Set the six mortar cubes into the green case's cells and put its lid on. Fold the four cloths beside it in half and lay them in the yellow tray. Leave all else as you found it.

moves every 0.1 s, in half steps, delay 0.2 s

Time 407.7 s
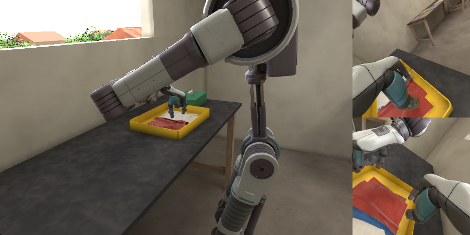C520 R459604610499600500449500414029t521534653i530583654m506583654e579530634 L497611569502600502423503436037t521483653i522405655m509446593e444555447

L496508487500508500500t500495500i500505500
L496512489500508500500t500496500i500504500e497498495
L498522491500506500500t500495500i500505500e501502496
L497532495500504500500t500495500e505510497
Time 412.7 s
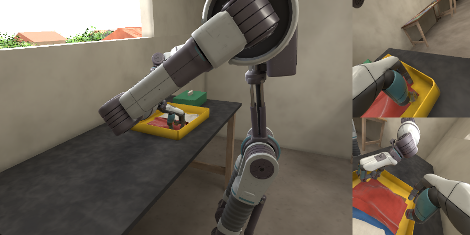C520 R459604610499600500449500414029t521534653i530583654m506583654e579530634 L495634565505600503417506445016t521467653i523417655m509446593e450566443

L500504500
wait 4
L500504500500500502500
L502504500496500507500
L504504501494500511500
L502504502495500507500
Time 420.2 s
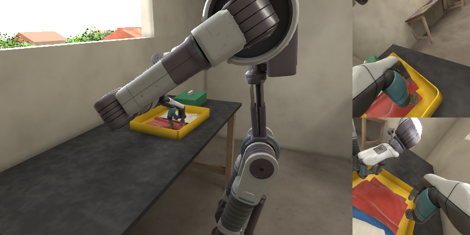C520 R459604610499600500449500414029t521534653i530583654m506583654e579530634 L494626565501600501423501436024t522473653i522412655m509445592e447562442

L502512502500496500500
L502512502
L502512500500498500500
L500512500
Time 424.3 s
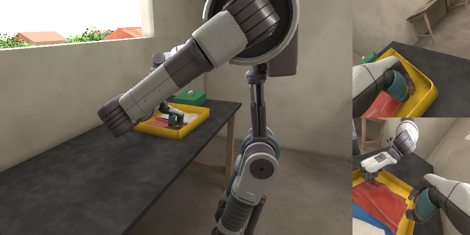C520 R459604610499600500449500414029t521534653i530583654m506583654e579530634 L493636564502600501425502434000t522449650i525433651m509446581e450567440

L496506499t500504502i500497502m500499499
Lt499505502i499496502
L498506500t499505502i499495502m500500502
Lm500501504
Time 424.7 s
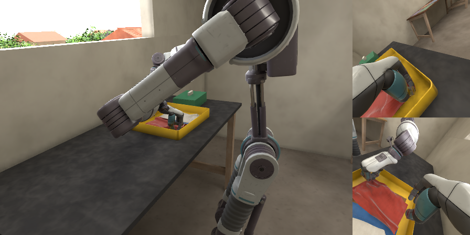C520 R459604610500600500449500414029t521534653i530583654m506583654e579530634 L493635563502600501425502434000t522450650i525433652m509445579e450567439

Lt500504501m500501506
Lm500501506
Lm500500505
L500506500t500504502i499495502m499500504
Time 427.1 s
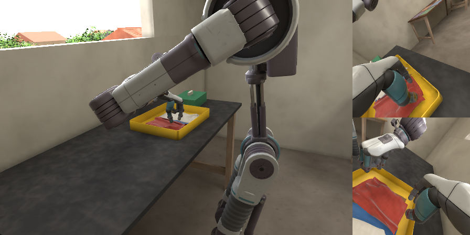C520 R459604610499600500449500414029t521534653i530583654m506583654e579530634 L493616563501600501425501434021t521471654i522413655m509446593e445559439

R500498500t501497500i500502500m500502500 L500496498
R502494498 L499490494
R503486495i500502500m500503500 L494480489t501501500i500499500e488484489
R506480491t500496500i500504500m500504500 L491468482t500503500i499497500
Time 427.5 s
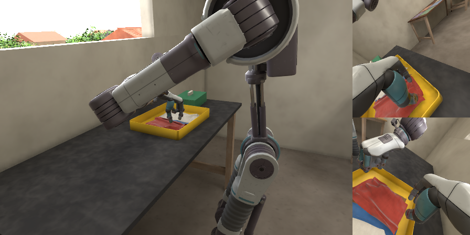C520 R459604610499600500449500414030t521533653i530583654m506583654e579530634 L493616563501600501425501434024t521473653i522411655m509446593e444559439

R506476489t500497500i500503500m500503500 L490460478t500501500i500499500
R508474489t500495500i500505500m500505500 L491458476t500504500i499496500
R508474491t500498500i500502500m500502500 L491456476t500502500i500499500
R508474491t500495500i500504500m500504500 L491456476t500505500i499496500
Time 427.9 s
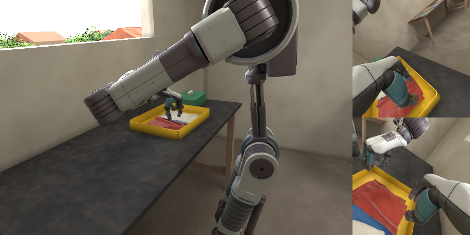C520 R460600608499600501449500414038t521529653i530587654m506587654e580528635 L491610560501600501425501434027t521475653i522409655m509446593e442556436

R506474491t500498500i500502500m500502500 L492456476t500501500i500499500
R506472491t500495500i500505500m500505500 L489458475t500504500i500496500
R506472489t500498500i500502500m500502500 L487458473500498500500t500501500i500499500
R509474487500500498500t500495500i500504500m500504500 L481464460t500504500i500496500
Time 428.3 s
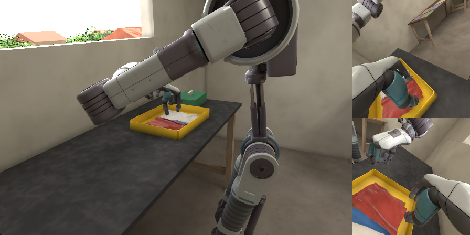C520 R461594606499600501449500414047t521525653i530591654m506591655e582525635 L489600554501600501425502434032t521478653i521406655m509446593e439552431

R510478480t500498500i500501500m500501500 L474470444498496500500t501501500i500499500e485476442
R514480462t500495500i500505500m500505500 L466476426498494500500t501504500i500496500e487478422
R517482444t500498500i500502500m500502500 L459482417500494500500t500501500i500499500e494480407
R522486429t500495500i500505500m500505500 L459486410500494500500t500505500i500496500
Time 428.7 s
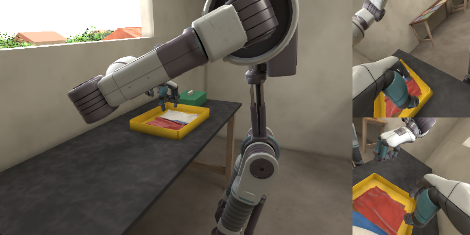C520 R463589604500600501449501414054t521521653i530595654m506595655e584522636 L485592546501600501427501432036t521481653i522403655m509446593e436547422

R524488421500498500500t500498500i500501500m500501500 L457484410498494500500t500502500i500499500
R524490417t501495500i500504500m500504500 L457484410498492500500t500505500i500496500
R524490419t501499500i500501500m500501500 L456484412498492500500t500501500i500499500
R524488419t500496500i500505500m500504500 L456484412498492500500t500504500i500495500
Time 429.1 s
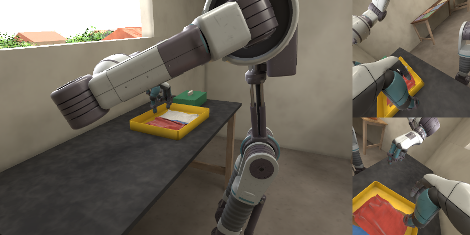C520 R467585589500600501449501414062t521517653i530599654m506599655e586519636 L476588527501600501430501429041t521484653i522400655m509446593e435543401

R524488419t500499500i500501500m500501500 L458484412498494500500t500502500i500498500e519470406
R524488419t500495500i500504500m500504500 L458484412498494500500t500505500i500495500e523468407
R524490419498498500500t500499500i500501500m500501500 L456484412498492500500t500502500i500498500e528470408
R524490419t500496500i500504500m500504500 L456486412498492500500t500505500i500495500e532472410
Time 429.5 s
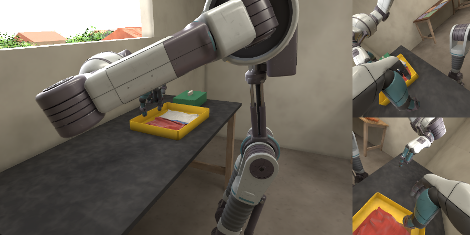C520 R472583572500600501450501414069t521514653i530603654m506602655e586519636 L467585508500600501434501425046t522487654i521396655m509446593e439538379

R522490419t500499500i500501500m500501500 L456486412498494500500t500502500i500498500e535470413
R522488421t500496500i500504500m500505500 L456484412498494500500t500505500i500495500e539468416
R523488423t500499500i500501500m500501500 L458484414498492502500t500503500i500498500
R522490431t500496500i500504500m500504500 L464488424498494502500t500506500i500495500
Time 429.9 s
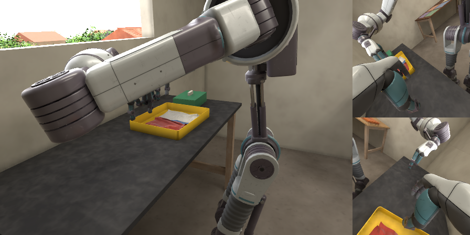C520 R477581554500600500450500413074t521511653i530605655m506605655e584523636 L457581489500600501438501421052t522492654i521392655m509446593e446532360

R517492444t500499500i500501500m500501500 L471488439500496500500t500503500i500497500
R512496462t500495500i500504500m500504500 L480492457498496500500t500505500i500494500
R507498477t500493500i499506500m500506500 L485496475t500507500i500493500
R502498488t500490500i499510500m500510500 L492498490t500510500i500490500
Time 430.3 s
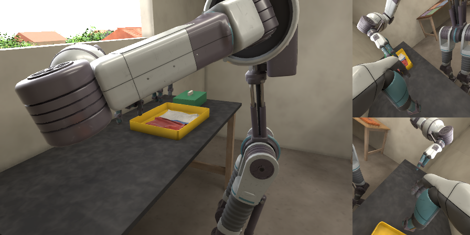C520 R481578539500600500450500413080t521508653i530608655m505609655e579528635 L450578473500600501442501419060t522497654i521388655m509446593e454527345

R500500498500498498500t500489500i500511500m500511500 L496498497500500500500t500511499i500490499
Rt500489500i500510500m500511500 Lt500510498i500491498
R500500500500500500500t500489499m500511500
Rt500492499i500505500m500509500 Lt500504499
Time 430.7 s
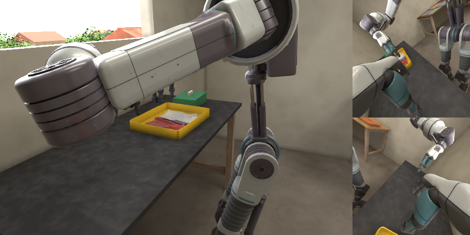C520 R482578536500600500451500413100t521498653i530619655m505618655e577530634 L447577470500600500443500418076t521507653i521376654m509446593e456525342

Ri500505499
Ri500504499 L500502500
hold
hold
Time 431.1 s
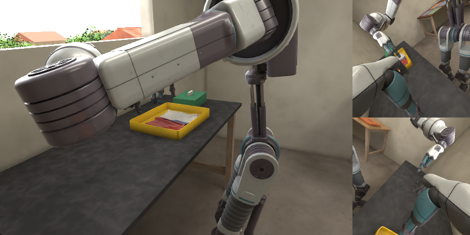C520 R482578536500600500451500413119t521486652i530628654m505630655e577530634 L447577469500600500443500418086t521514652i521371653m509446593e456525342

hold
hold
hold
hold
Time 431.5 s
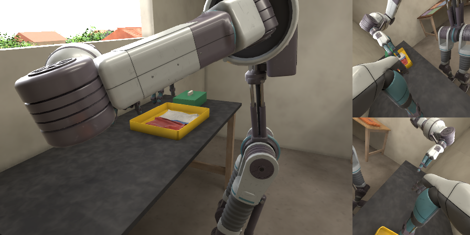C520 R482578536500600500451500413119t521486652i530629654m505630655e577530634 L447578469500600500443500418085t521514652i521371653m509446593e456525342

hold
hold
hold
hold
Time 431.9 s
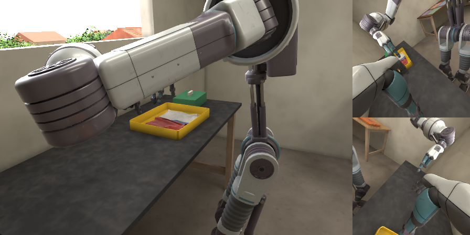C520 R482578536500600500451500413119t521486652i530629654m505630655e577530634 L447578469500600500443500418085t521514652i521371653m509446593e456525342

hold
hold
hold
hold
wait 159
done
